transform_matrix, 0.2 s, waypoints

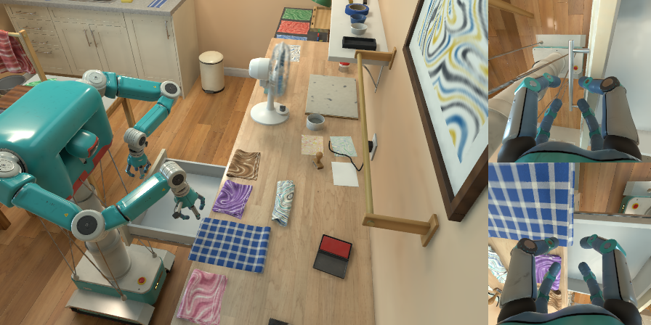R 571 -98 999, 20 9 -98, -71 70 -8, 45, tips 0 -29 123, 29 0 123, 0 29 123, -29 0 123. L 218 145 892, -15 0 -99, 70 71 -11, 39, tips 0 26 123, 26 0 123, 0 -26 123, -26 0 123. Base. Camera 925 -847 2011, -15 71 -69, 98 21 -1
right matrix: -0.670 -0.714 0.200 0.571 -0.713 0.695 0.093 -0.098 -0.206 -0.080 -0.975 0.999; gripper: 0.045; thumb: 0.000 -0.029 0.123; index: 0.029 0.000 0.123; middle: 0.000 0.029 0.123; ring: -0.029 0.000 0.123
left matrix: -0.701 0.697 -0.151 0.218 0.705 0.709 0.002 0.145 0.108 -0.105 -0.989 0.892; gripper: 0.039; thumb: 0.000 0.026 0.123; index: 0.026 0.000 0.123; middle: 0.000 -0.026 0.123; ring: -0.026 0.000 0.123
base: 0.000 0.000 0.000

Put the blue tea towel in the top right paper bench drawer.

right matrix: -0.662 -0.692 0.287 0.566 -0.701 0.708 0.090 -0.115 -0.265 -0.142 -0.954 0.992; gripper: 0.058; thumb: 0.000 -0.037 0.123; index: 0.038 0.000 0.123; middle: 0.000 0.038 0.123; ring: -0.038 0.000 0.123
left matrix: -0.703 0.700 -0.125 0.244 0.705 0.709 -0.002 0.132 0.087 -0.089 -0.992 0.907; gripper: 0.058; thumb: 0.000 0.038 0.123; index: 0.037 0.000 0.123; middle: 0.000 -0.038 0.123; ring: -0.038 0.000 0.123
